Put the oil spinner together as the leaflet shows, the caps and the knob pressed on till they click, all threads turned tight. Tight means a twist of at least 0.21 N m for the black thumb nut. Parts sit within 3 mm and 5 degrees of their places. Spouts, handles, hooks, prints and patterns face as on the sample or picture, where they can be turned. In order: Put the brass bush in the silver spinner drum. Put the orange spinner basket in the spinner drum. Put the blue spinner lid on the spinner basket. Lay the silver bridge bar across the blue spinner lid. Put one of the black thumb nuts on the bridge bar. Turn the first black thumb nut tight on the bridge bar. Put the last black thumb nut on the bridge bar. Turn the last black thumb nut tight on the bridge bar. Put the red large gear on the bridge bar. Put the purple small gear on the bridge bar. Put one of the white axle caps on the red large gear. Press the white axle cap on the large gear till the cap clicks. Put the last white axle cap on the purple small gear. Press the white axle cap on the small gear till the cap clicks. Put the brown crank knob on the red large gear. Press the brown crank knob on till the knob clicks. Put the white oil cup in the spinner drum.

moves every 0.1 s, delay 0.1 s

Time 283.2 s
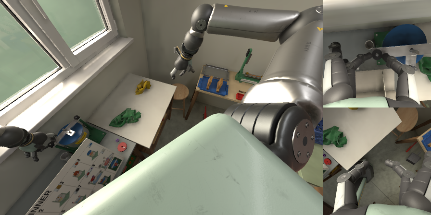C557 R525610379486597522585500553037t500472645i523602629m500526646r477602629e601533333 L344653288474596510547503588024t500522644i523411640m500480645r477418643e363549214

L500501500500480500500i500492494m500497501r500486490
Li500491493r500488491
Li500493494r500491493
Li500495496
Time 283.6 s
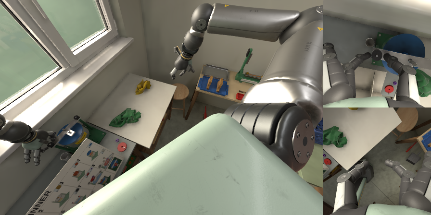C557 R525610379486597522585500553037t500472645i523602629m500526646r477602629e601533333 L344654288472596504525503597029t500525644i523401632m500477646r477402633e364550220

Lr500497497
L500500499i500497497
L500501499
hold
L500500499i500497497
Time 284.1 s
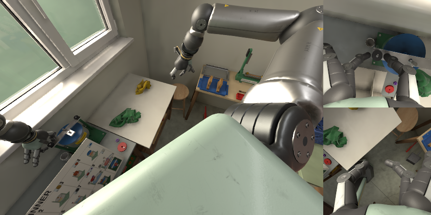C557 R525610379486597522585500553037t500472645i523602629m500526646r477602629e601533333 L344654288472596504525504597030t500525644i523400631m500477646r477398629e364551220

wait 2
Lt500499500i500497498m500501500
L501500499500499500500t500496500m500504500
L501500499500500500500
L500499499500501500500t500496500m500504500
